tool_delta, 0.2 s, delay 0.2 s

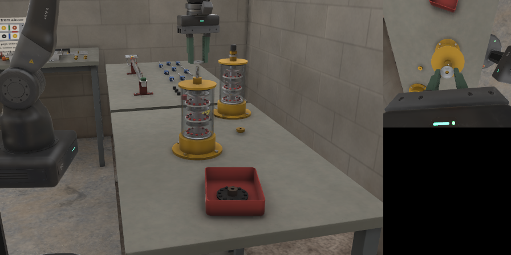R 18 192 1119, 0 100 0, -94 0 -34, 33. Base. Camera 475, 0 34 94, 100 0 0

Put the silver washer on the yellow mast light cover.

R500503506500500500493 B500500500
